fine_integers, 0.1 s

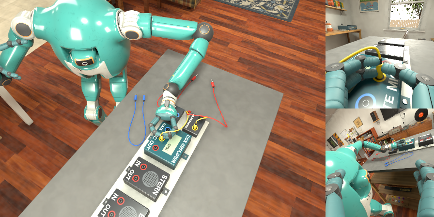R 298 -177 265, 0 99 -13, 92 -6 -40, 126, tips 0 -75 146, 12 74 147, -12 74 147. L 534 384 85, 98 -17 -6, -17 -98 -4, 2, tips 0 11 129, 12 -8 130, -12 -10 131. Base. Camera 951 386 849, -59 0 -81, -1 100 1
29793,-17665,26456,-14912,-9735,-8551,12610,0,-7489,14558,1151,7362,14674,-1152,7362,14674,53447,38379,8527,22153,-2328,20910,249,0,1057,12897,1151,-815,12972,-1152,-988,13075,0,0,0

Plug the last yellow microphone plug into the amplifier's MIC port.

30045,-17551,26476,-14926,-9727,-8532,12610,0,-7487,14559,1151,7360,14675,-1151,7360,14675,53544,38478,8420,22335,-2312,20693,0,0,-1184,11001,1151,998,11770,-1152,1121,11734,0,1,1
